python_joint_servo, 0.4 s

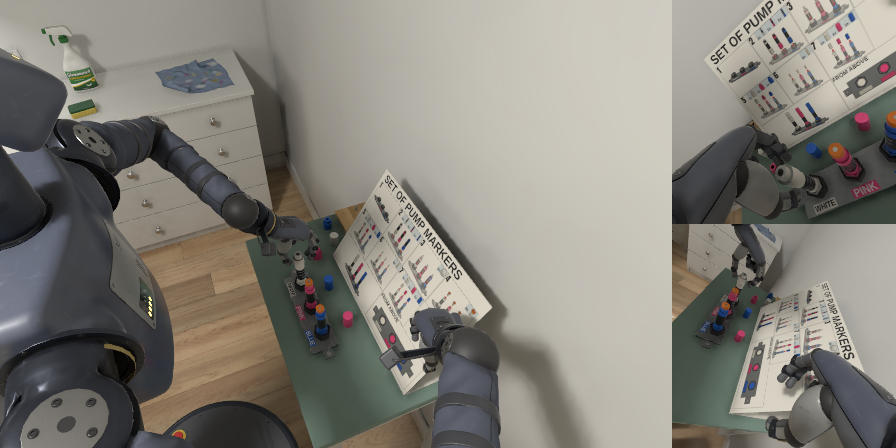R joints 75 52 -93 99 97 -44 -31, 519 -157 203, 0 0 -100, 34 94 0, 45, tips 15 16 124, 23 77 125, 6 77 125, -10 40 66, -22 40 60. L joints 31 58 -70 130 12 -74 78, 406 204 125, 0 -1 -100, -100 -5 0, 36, tips 15 -21 125, 23 -72 126, 7 -72 126, -10 -40 66, -21 -39 59. Torso joints 823. Camera 243 -423 929, 26 63 -73, 91 -41 -3
right.servo_j([1.317, 0.908, -1.615, 1.729, 1.695, -0.770, -0.544])
right.gripper.move(0.045)
right.move_thumb(0.015, 0.016, 0.124)
right.move_index(0.023, 0.077, 0.125)
right.move_middle(0.006, 0.077, 0.125)
right.move_ring(-0.010, 0.040, 0.066)
right.move_little(-0.022, 0.040, 0.060)
left.servo_j([0.542, 1.015, -1.216, 2.265, 0.207, -1.286, 1.363])
left.gripper.move(0.036)
left.move_thumb(0.015, -0.021, 0.125)
left.move_index(0.023, -0.072, 0.126)
left.move_middle(0.007, -0.072, 0.126)
left.move_ring(-0.010, -0.040, 0.066)
left.move_little(-0.021, -0.039, 0.059)
torso.move(0.823)

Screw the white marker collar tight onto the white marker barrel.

right.servo_j([1.318, 0.908, -1.615, 1.730, 1.694, -0.770, -0.542])
right.move_index(0.024, 0.076, 0.125)
right.move_ring(-0.010, 0.040, 0.065)
right.move_little(-0.021, 0.039, 0.059)
left.servo_j([0.507, 0.901, -1.182, 2.255, 0.142, -1.550, 1.550])
left.move_thumb(0.015, -0.022, 0.125)
left.move_index(0.023, -0.073, 0.126)
left.move_middle(0.007, -0.072, 0.125)
left.move_ring(-0.010, -0.041, 0.066)
left.move_little(-0.021, -0.040, 0.059)
